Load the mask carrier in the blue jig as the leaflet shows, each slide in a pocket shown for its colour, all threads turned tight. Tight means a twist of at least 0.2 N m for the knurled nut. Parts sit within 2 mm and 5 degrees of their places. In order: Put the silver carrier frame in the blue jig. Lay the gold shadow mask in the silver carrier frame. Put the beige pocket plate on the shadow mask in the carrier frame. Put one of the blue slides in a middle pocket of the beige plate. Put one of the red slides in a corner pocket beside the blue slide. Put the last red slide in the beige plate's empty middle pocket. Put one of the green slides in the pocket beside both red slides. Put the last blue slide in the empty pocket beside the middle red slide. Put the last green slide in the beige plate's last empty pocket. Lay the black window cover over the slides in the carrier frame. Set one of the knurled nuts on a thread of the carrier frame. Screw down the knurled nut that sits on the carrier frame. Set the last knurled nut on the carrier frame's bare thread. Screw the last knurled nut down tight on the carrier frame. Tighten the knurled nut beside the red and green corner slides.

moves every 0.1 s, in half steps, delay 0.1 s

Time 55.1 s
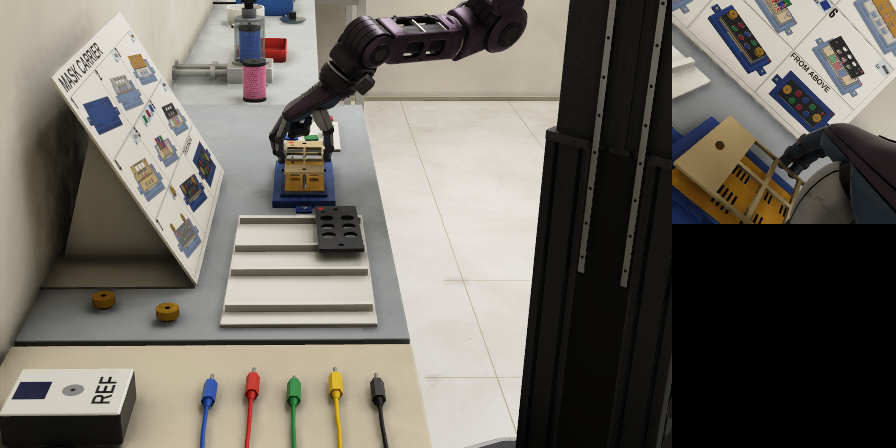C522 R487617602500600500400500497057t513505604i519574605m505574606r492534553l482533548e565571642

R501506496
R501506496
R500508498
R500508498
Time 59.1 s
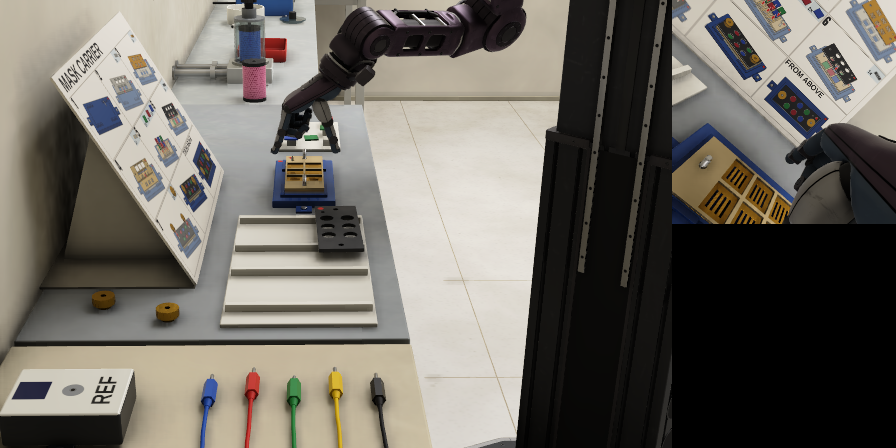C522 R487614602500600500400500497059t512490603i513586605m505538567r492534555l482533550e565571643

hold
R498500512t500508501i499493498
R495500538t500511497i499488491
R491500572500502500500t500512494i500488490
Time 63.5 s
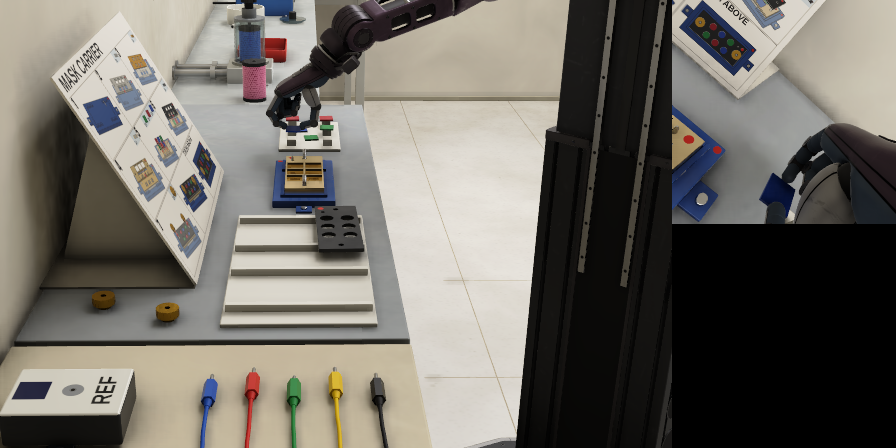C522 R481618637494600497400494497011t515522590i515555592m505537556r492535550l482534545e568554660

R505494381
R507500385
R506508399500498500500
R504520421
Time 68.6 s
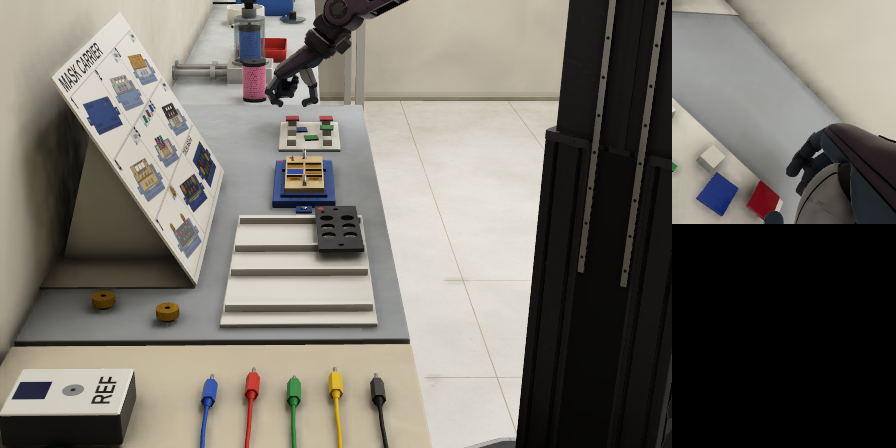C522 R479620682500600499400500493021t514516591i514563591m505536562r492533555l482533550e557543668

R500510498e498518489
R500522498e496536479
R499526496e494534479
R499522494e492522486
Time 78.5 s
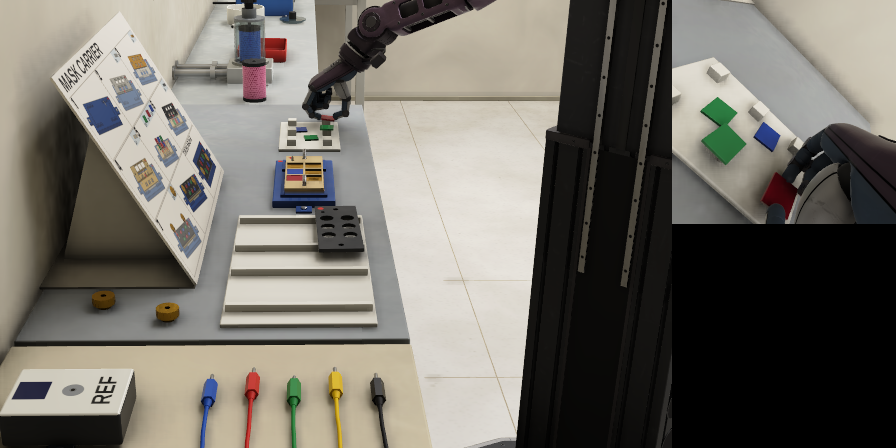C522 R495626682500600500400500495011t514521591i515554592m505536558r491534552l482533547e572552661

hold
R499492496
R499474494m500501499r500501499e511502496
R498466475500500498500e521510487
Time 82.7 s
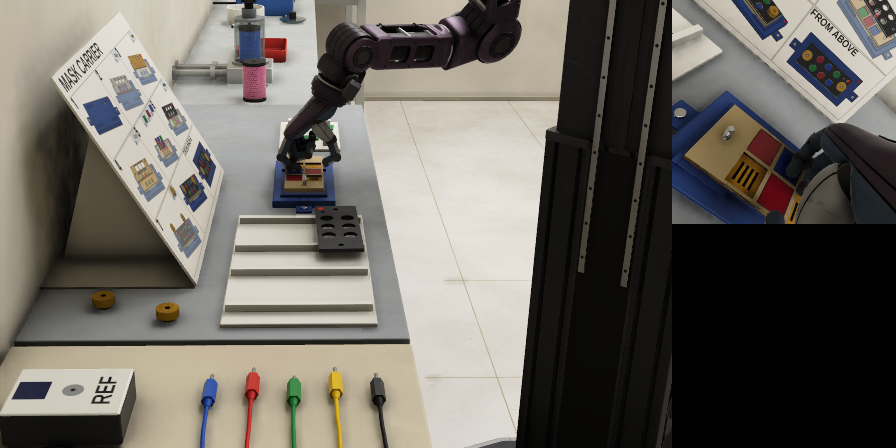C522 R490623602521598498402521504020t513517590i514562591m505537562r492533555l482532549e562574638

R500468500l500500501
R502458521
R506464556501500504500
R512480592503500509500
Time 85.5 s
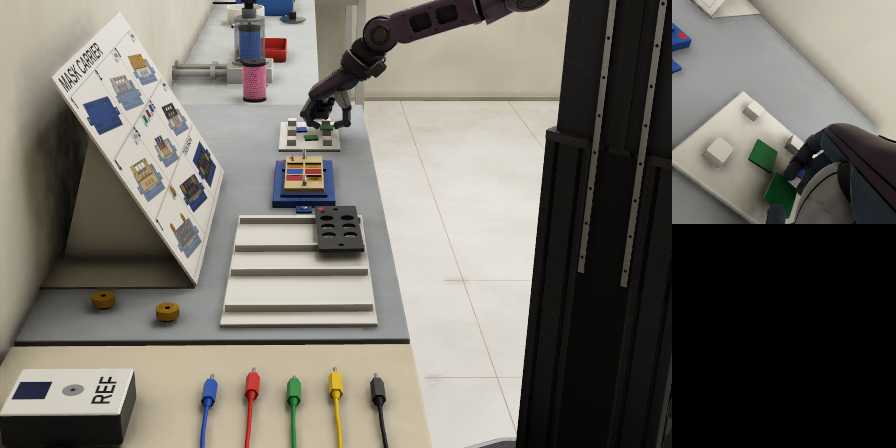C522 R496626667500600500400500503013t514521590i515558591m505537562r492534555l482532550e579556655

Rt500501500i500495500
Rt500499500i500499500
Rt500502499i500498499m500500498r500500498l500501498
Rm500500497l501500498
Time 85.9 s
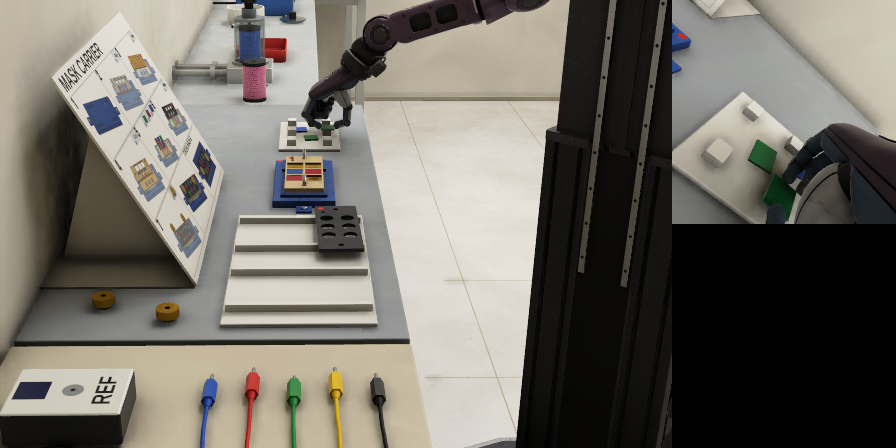C522 R496626667500600500400500503012t514521590i514555592m505537562r492534555l482532550e579556655

Rt500504499i501496499r500500497
Rm500500497l501500498
Rm500500497r500500498
Rr500500498l500500498
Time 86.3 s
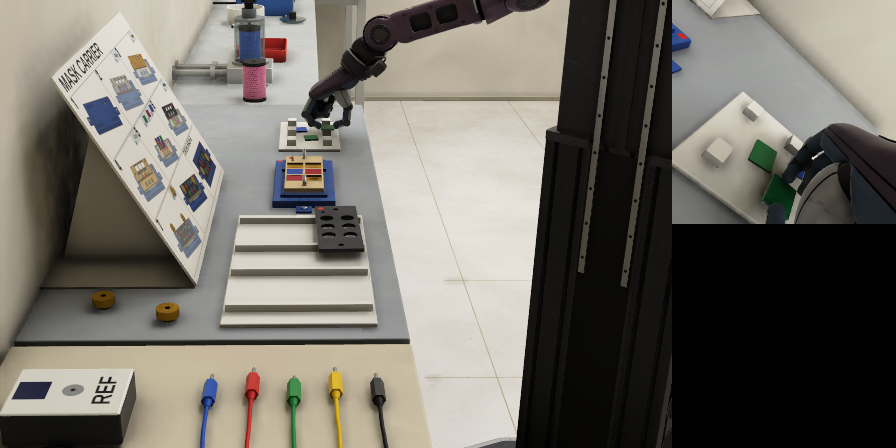C522 R496626667500600500400500503011t514522591i515555592m505537559r492534552l483533548e579556655

hold
R501492496
R499474494
R497464471
R496468434500498500500
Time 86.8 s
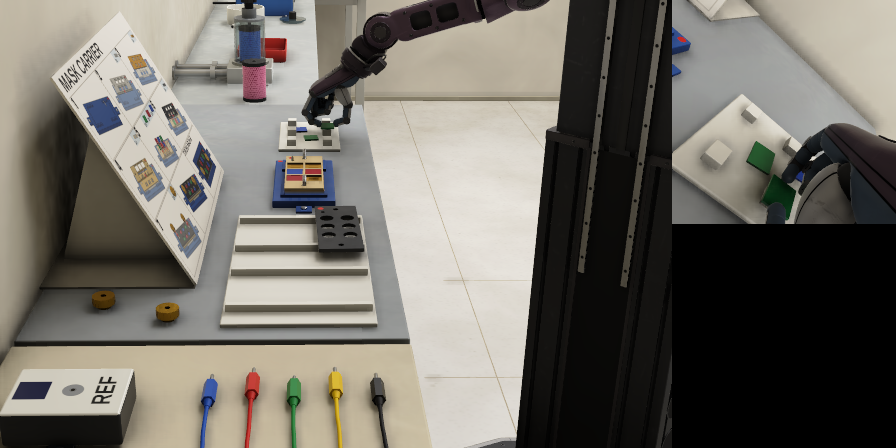C522 R496625667500600500400500503011t514522591i515555592m505537557r492534551l482533546e580556655

R492478397i500495498m500500499r500501499l500501499
R491484372500498498500
R487484357500498498500
R488484353500496500500
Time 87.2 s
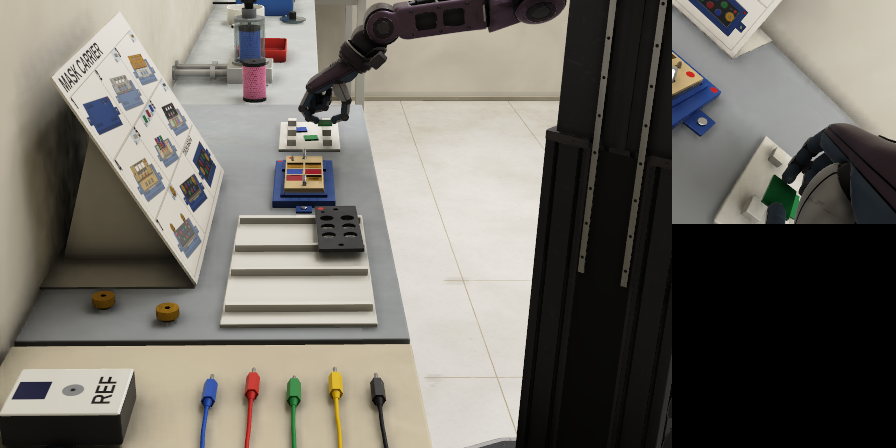C522 R495619649500600500400500502011t514522591i514555592m505537556r492534550l482533545e583562648

R487486357e483536458
R488492364500498500500e468520488
R490496368e453516500
R490500374e446520494
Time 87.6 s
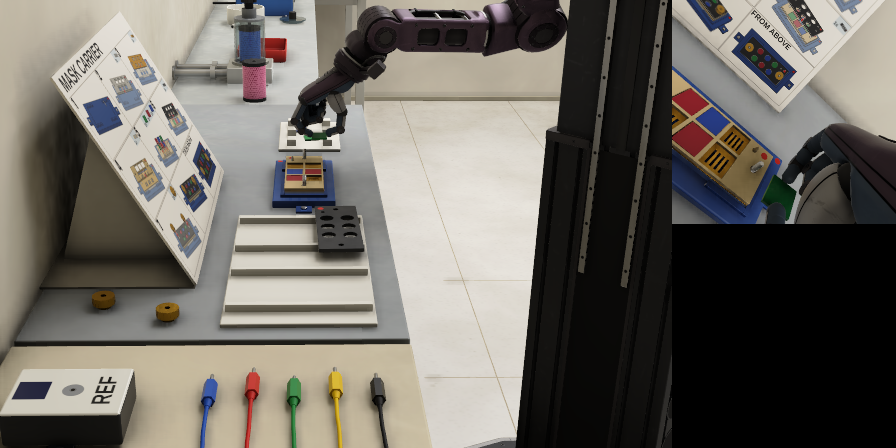C522 R492616620500600501400500500011t514522591i514555592m505537556r492534550l482534545e580570638

R492508387e445520490
R494518409e448516493
R496526442e462510495
R499532473e483506495
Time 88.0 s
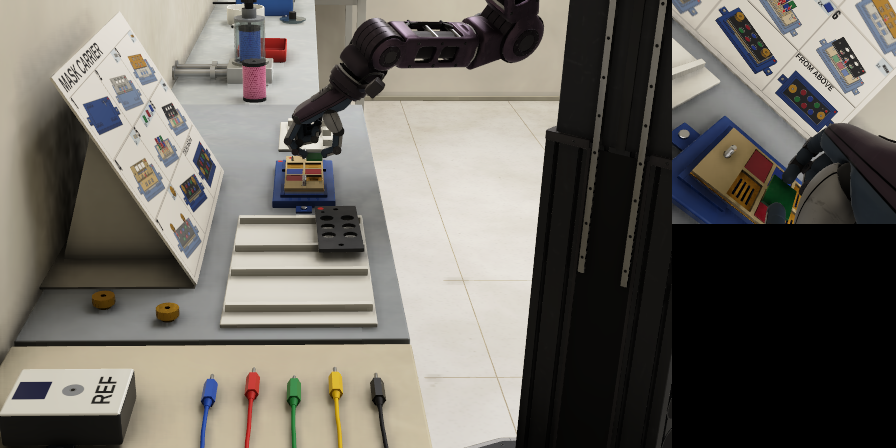C522 R491618598500600501400500500011t514522591i514555592m505537556r492535550l482534545e570574636

R499528492
R502516498
hold
hold
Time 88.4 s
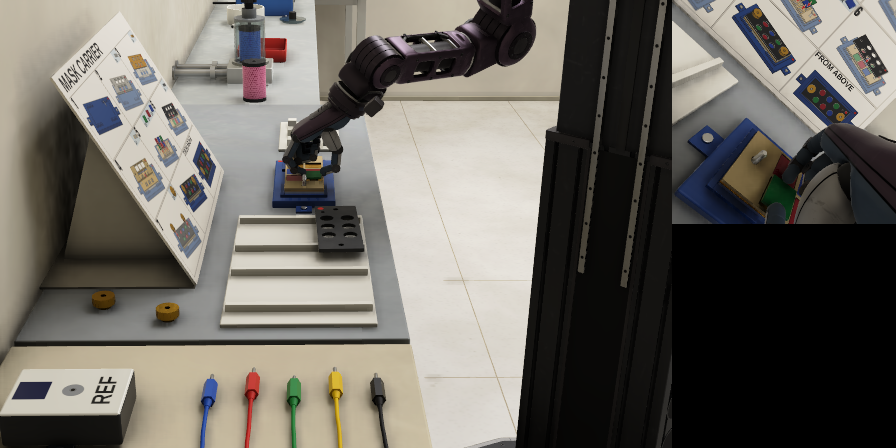C522 R490623594500600500400500500011t514522591i514555592m505537556r492535550l482534545e568575635

hold
hold
R498500498496498499500
R498500498492498499500
R500504500492500499500
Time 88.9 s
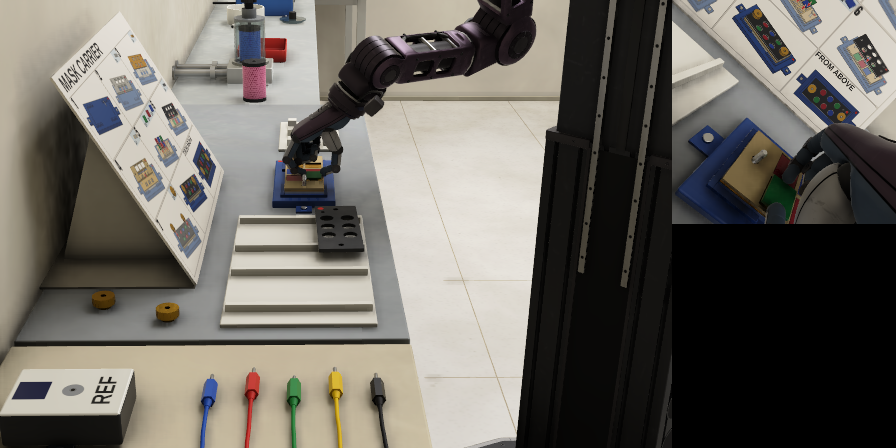C522 R490623594501600498400501499011t514522591i514555592m505537556r492535550l482534545e568575636

R502506500t500502499i501496498
Rt500501500i500499500
R501502496t500499500i500501500
Rt499496500i499504500
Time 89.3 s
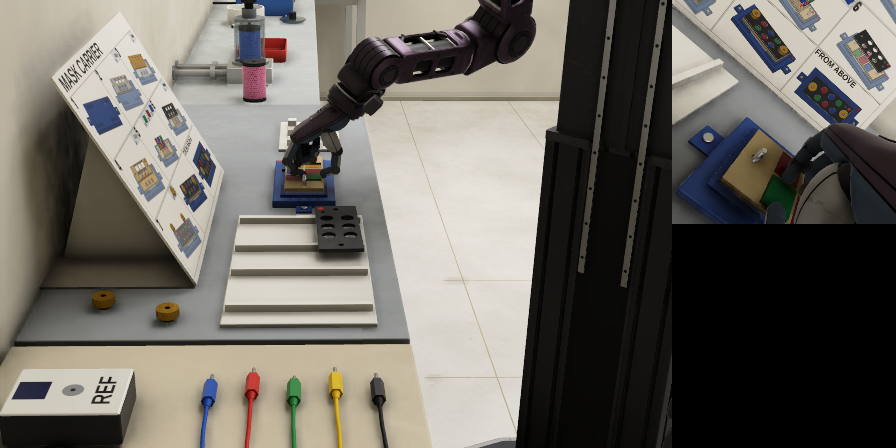C522 R490624594501600496400501499011t514522591i514555592m505537556r492535550l482534545e568574637

Rt499494501i499506500
Rt499495500i499508500m500500503r500500502l500500501
Rm500500505r500500503l500500502
Ri500502499m500500505l500500503
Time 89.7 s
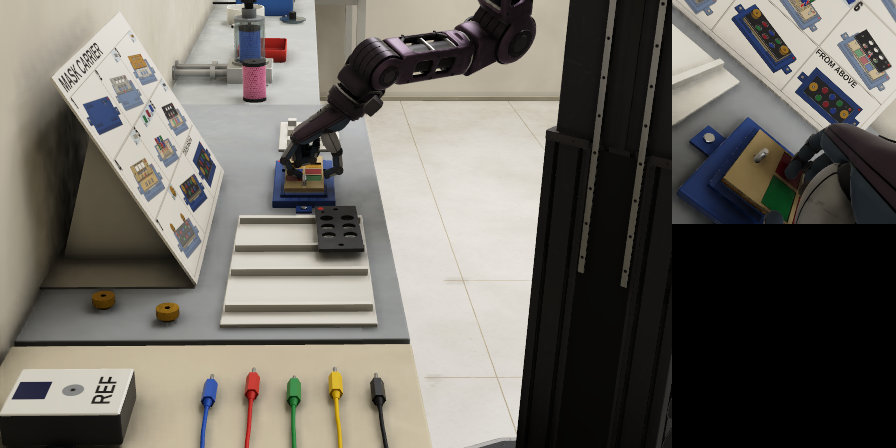C522 R490624594501600496400501499020t513516591i514562592m505537557r492534551l482534546e568574636

Rr500500503
Rm500500502
Rl500500501
Rr500500501l500500501
Rt500501500
Rr500499501l501499501
R500488498
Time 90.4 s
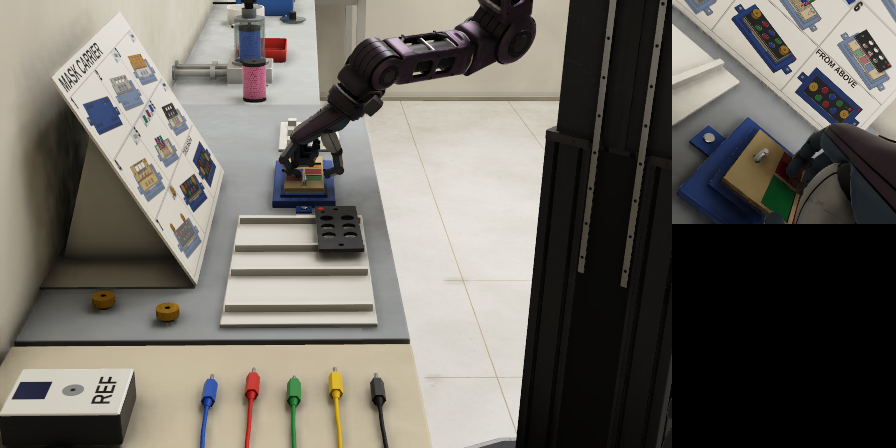C522 R490624594501600496400501499021t513516591i514563591m505537562r492534555l482534549e568574636

R500466500
R499456518500498500500
R495462550500496500500
R492476588502496500500
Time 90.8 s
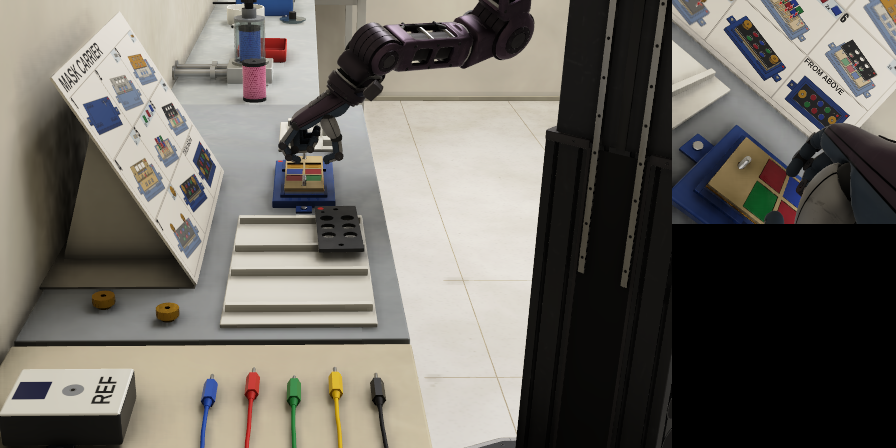C522 R490618597501600496400501499020t513517591i514563591m505537562r492533555l483533550e567573639

R491488616502496500500
R491498628502494500500
R488502630502494500500
R488506630502494500500
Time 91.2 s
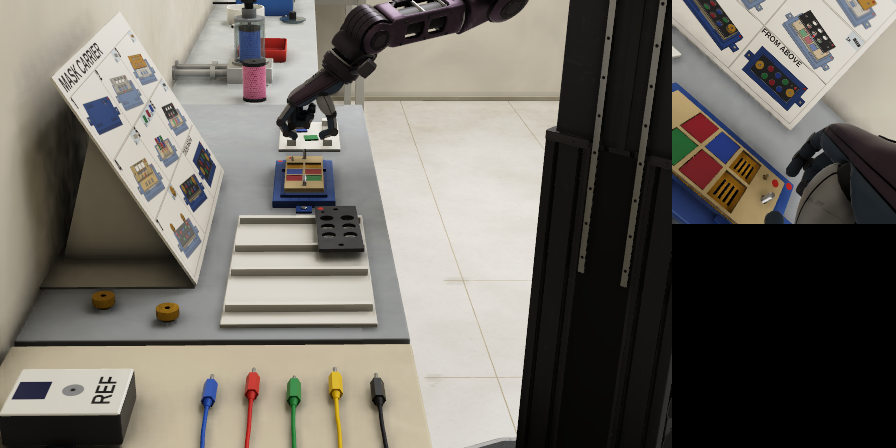C522 R488616621501600497400501495020t513517591i514563591m505537562r492533555l483533550e568560654

R488508630504494501500e493430552
R488510632e496450532
R488510630504496501500e492464521
R492510625502494500500e485470518
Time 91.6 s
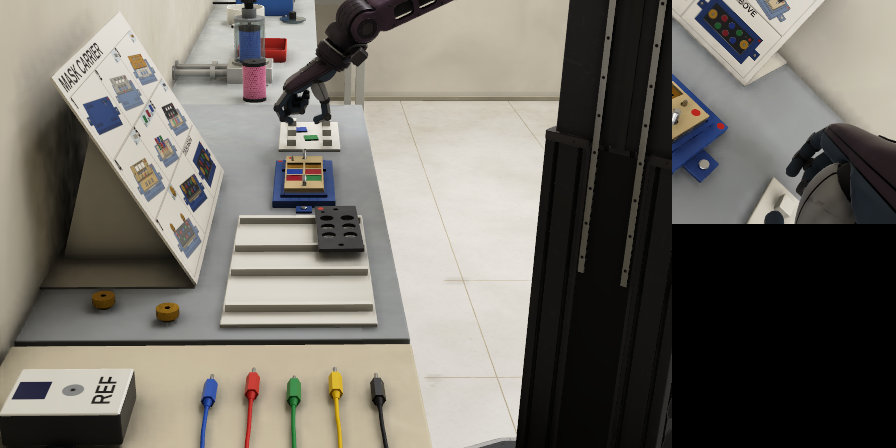C522 R485618648501600498400501491020t513517591i514563591m505537562r492533555l483533550e567546665

R492508612502494502500e479482513
R492506588e483500503
R493504562504498503500e491514494
R496502534e496518491
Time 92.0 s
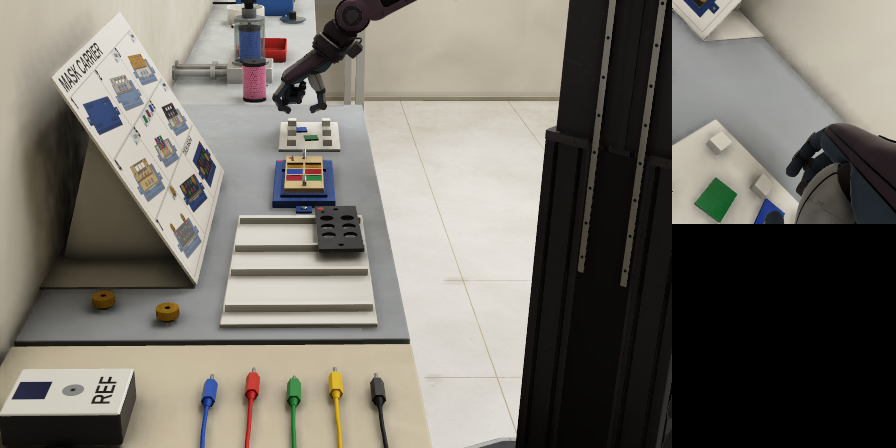C522 R484619668500600499401500488020t513517591i514563591m505537562r492533555l483533550e564542668

R500500512e497512493
hold
hold
hold
R503516496e498522489
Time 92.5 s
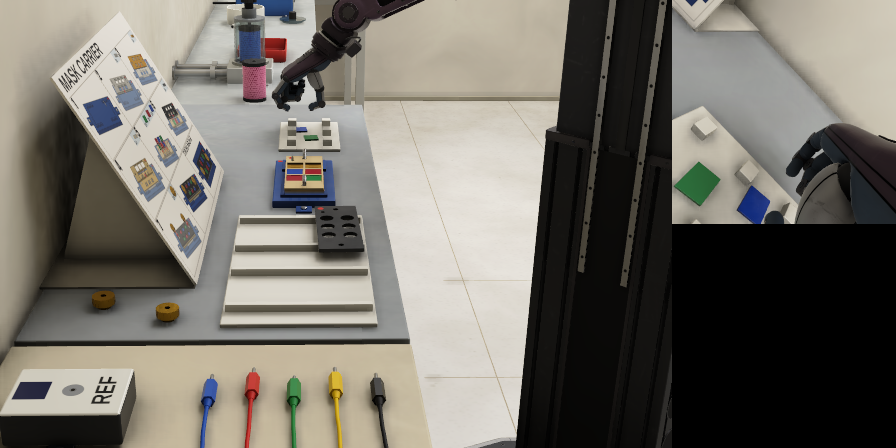C522 R483620673500600500401500487020t513517591i514563591m505537562r492533555l483533550e563544667

R503534494e496540477
R503542494e492542474
R501536496e487530481
R501528496
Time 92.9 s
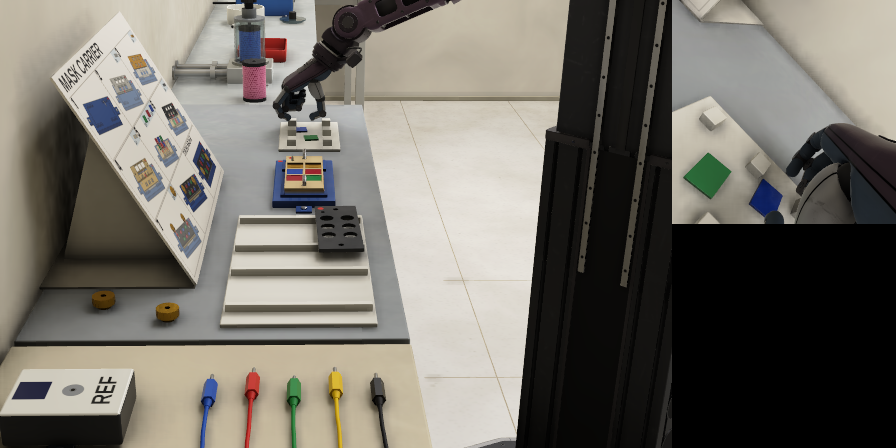C522 R483625673500600500401500487020t513517591i514563591m505537562r492533555l483533550e563550663

R501518496t501505500i501495500
R501508496
R500502498
R500502498500500498500i500495501
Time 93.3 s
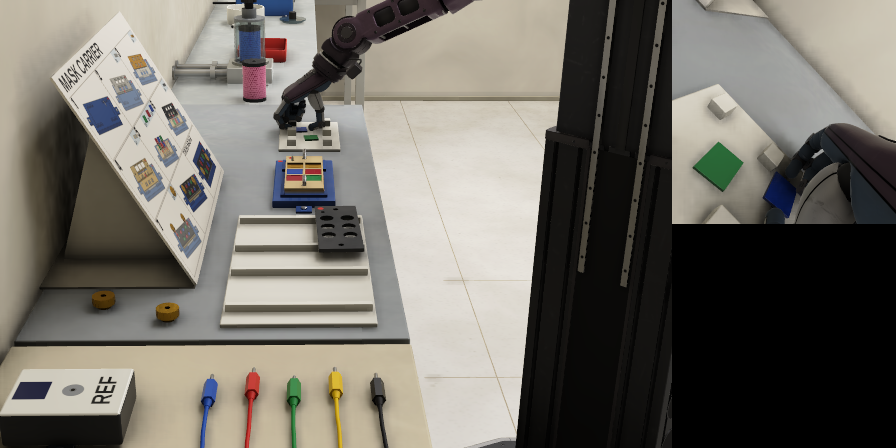C522 R483629673499600500401499487016t514520591i514559591m505537562r492533555l483533550e562553661

hold
Rt500502500i500496501
Rt500499500i500499500
Rt500502499i500498499m500500499r500501499l500500499
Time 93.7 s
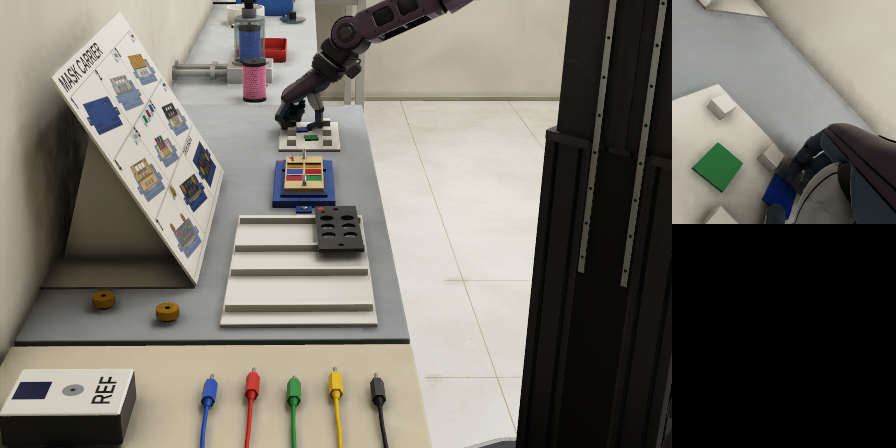C522 R483629673500600500401500487012t514521591i514555591m505537562r492533555l483533550e561553662

Rm500500497r500500497l500500498
Rt500503499i500497499
Rm500500497l500500498
Rm500500497r500500498l500500498
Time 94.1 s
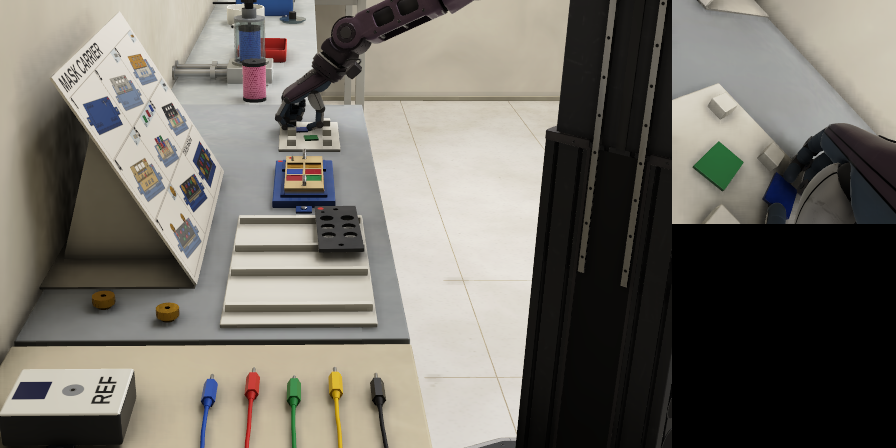C522 R483629673500600500401500487011t514522590i514556591m505537559r492534553l482533548e561553662

hold
hold
R500484498i500496499m500500498r499501498l500501499
R501468496
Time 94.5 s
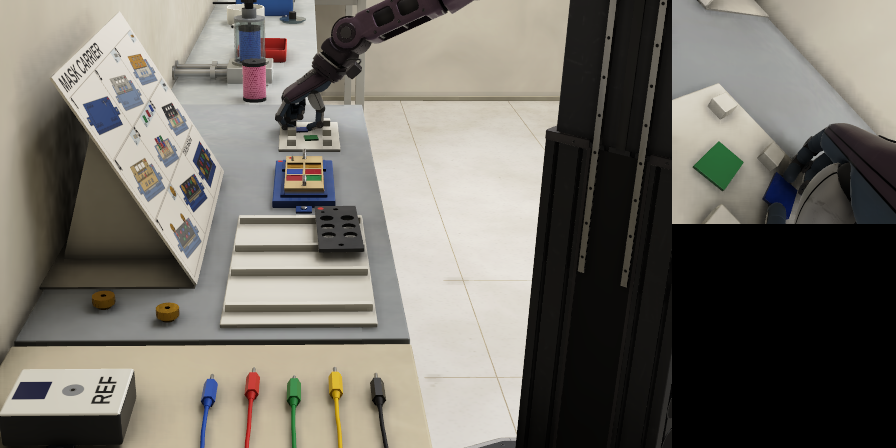C522 R483629673500600500401500487011t514522590i514556591m505537557r492534551l482533546e561553662

R501454486e521486508
R504454468500502500500e529502495
R508464432498504500500e540530473
R511476396496506499500e542546457
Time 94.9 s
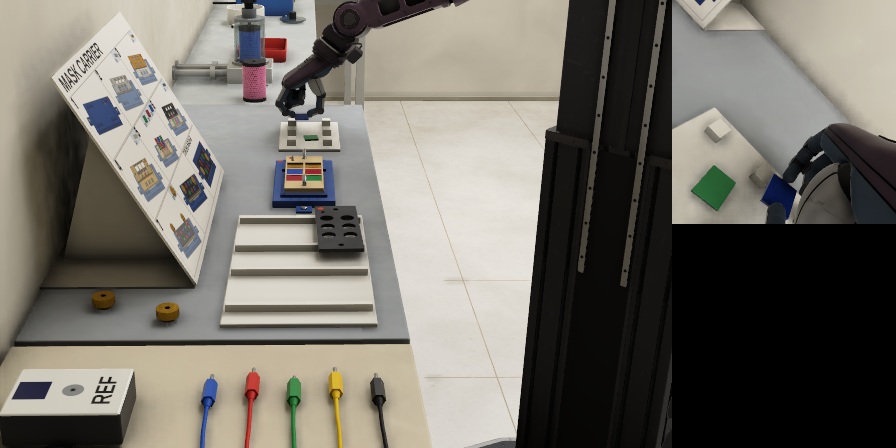C522 R484621669500600500401500488011t514522591i514555591m505537555r491534550l482534545e566551663

R512482370496508497500e538554446
R512482358496508497500e531552443
R514484356e523550443
R513490360498504500500e513540452
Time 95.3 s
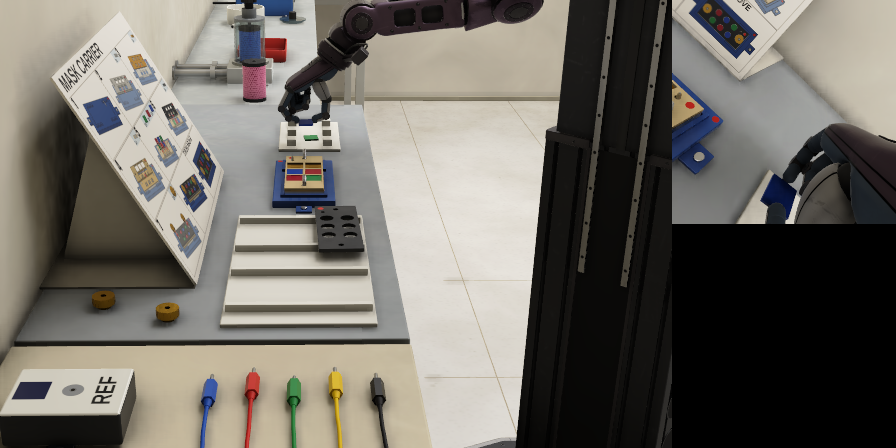C522 R487617643502600498400501493011t514522591i514555591m505537555r491534550l482534545e574561652

R514496368e497524473
R512502378e483510493
R511512396e479512492
R506522420e480514486
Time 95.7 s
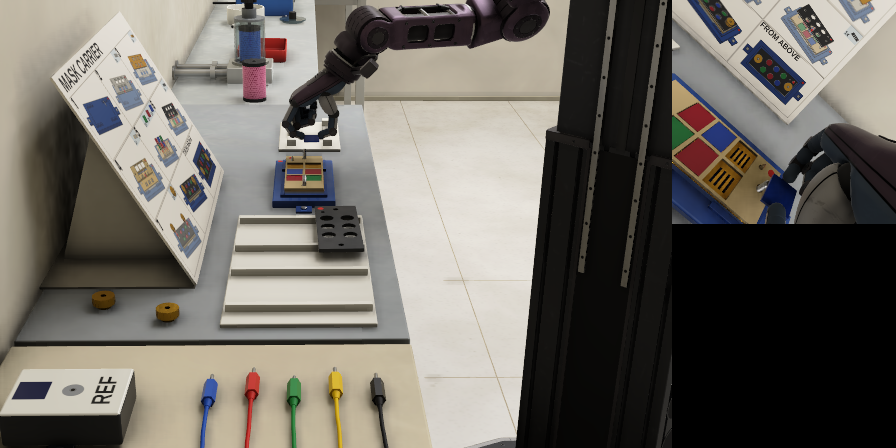C522 R489617617502600497400501495011t514522591i514555591m505537555r491534550l482534545e575567645

R504530454e483508495
R504532480e490502500
R503524496
hold
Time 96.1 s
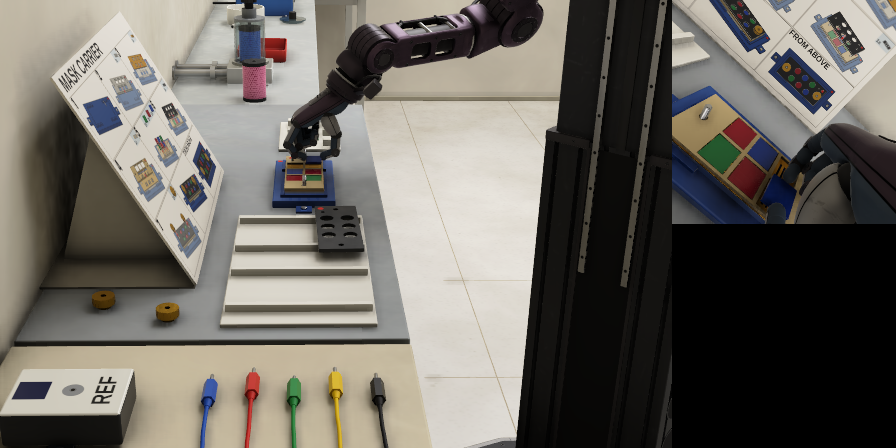C522 R490623609502600497400502495011t514522591i514555591m505537555r491534550l482534545e572569644

hold
hold
R500498500494502499500
R498498502490504498500
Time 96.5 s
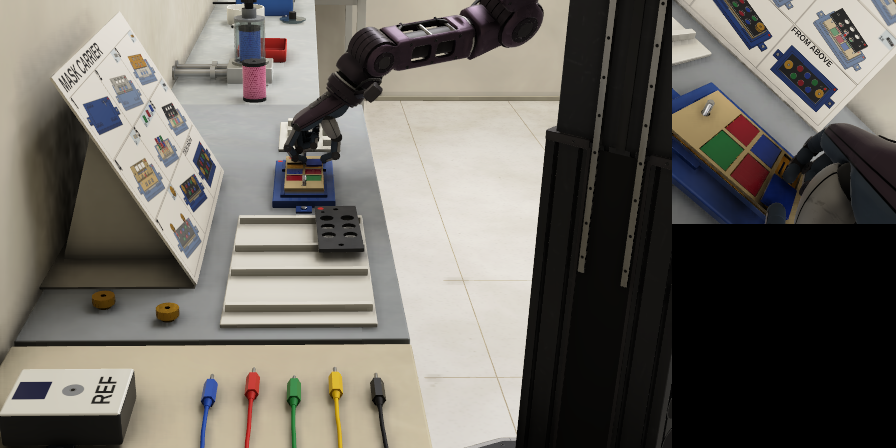C522 R490623609502600496400502494011t514522591i514555591m505537555r491534550l482534545e572569644

R498500502488504498500
R498502500490502498500
R500504498
R500504498i500497499
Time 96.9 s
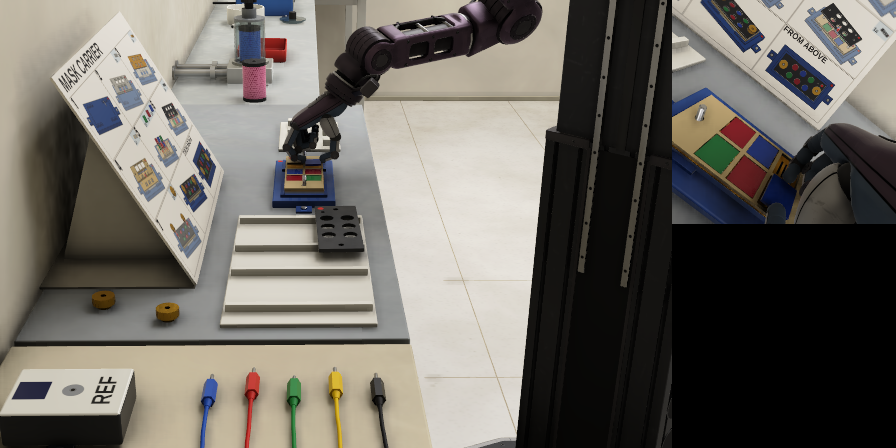C522 R490623610503599489400503496011t514522591i514555591m505537555r491534550l482534545e572568645

Rt500501500i500499500
Rt500499500i500501500
Rt500496500i500503500
Rt499494500i499506500
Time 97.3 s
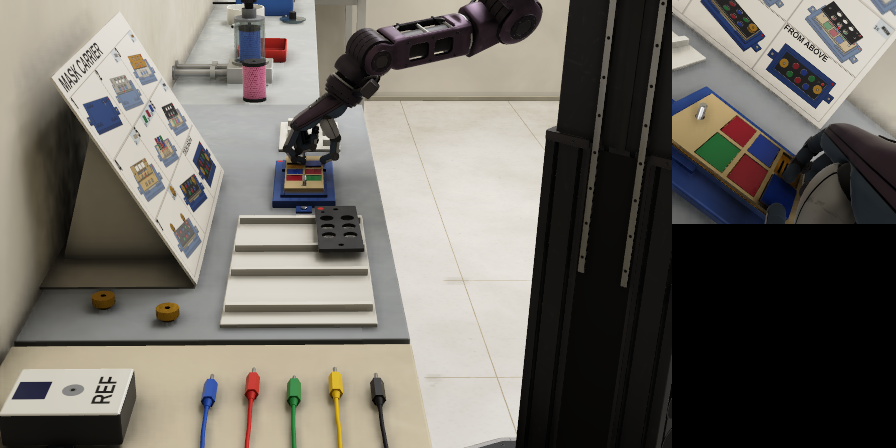C522 R490624610503599489400503496012t514522591i514556591m505537555r491534550l482534545e572568645

Ri499506500m500500503r500500502l500500501
Rm500500505r500500503
Rm500500505r500500503
Rm500500504r500501503l500500501
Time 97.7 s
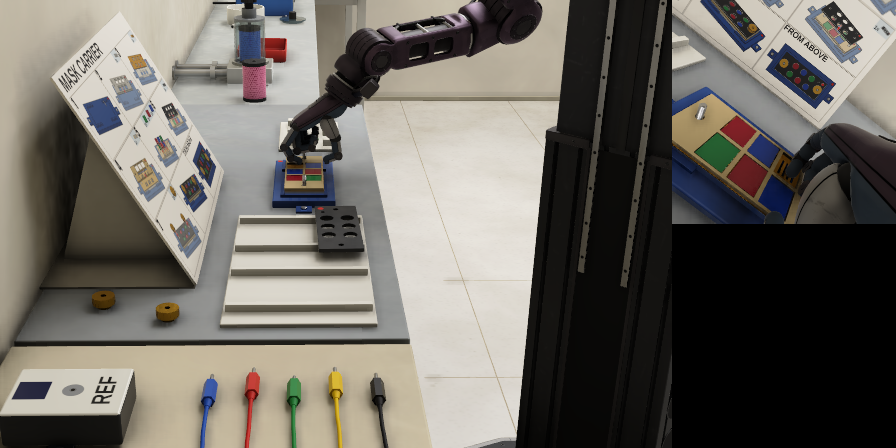C522 R490624610503599489400503496020t513516591i514562591m505537559r491534552l482534546e571568645

Rr500500502l500500501
Rr500500502l500500501
Rm500500501l500500501
Rl501500501
Rl501500501
R500488498r500499501
R500468498l500500501
